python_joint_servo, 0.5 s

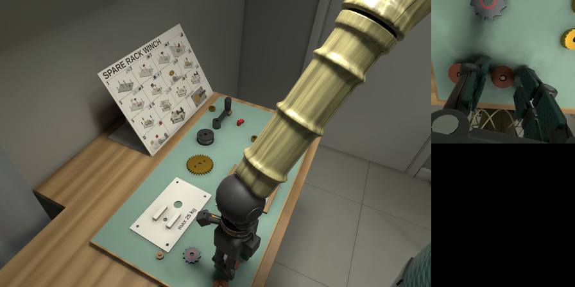R joints 145 -10 48 118 -34 -36 71, 480 182 50, 0 0 -100, 7 -100 0, 45. Torso joints 522. Camera 309 438 701, 49 -54 -69, -73 -69 2
arm.servo_j([2.535, -0.166, 0.839, 2.067, -0.599, -0.625, 1.234])
arm.gripper.move(0.045)
torso.move(0.522)

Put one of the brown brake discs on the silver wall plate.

arm.servo_j([2.528, -0.175, 0.831, 2.070, -0.607, -0.609, 1.240])
torso.move(0.523)
